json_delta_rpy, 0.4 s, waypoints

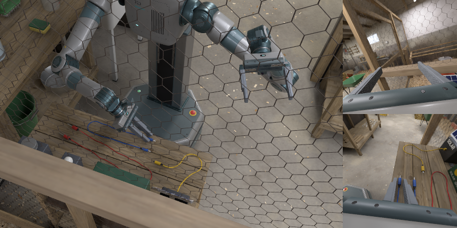R 554 213 22, -7 69 -72, 100 10 0, 22. L 488 622 465, 90 43 -7, 42 -90 -16, 128. Base. Camera 1310 636 1388, -54 -23 -81, -43 90 4

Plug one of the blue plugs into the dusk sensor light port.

{"right": {"position": {"x": -0.1, "y": 2.8, "z": -5.2}, "rotation": {"roll": 0.1, "pitch": -0.1, "yaw": -0.1}}, "left": {"position": {"x": -0.1, "y": -0.5, "z": 0.3}, "rotation": {"roll": 0.1, "pitch": -0.1, "yaw": 0.0}}, "base": {"forward": 0.2, "left": 0.0, "turn_left": 0.0}}
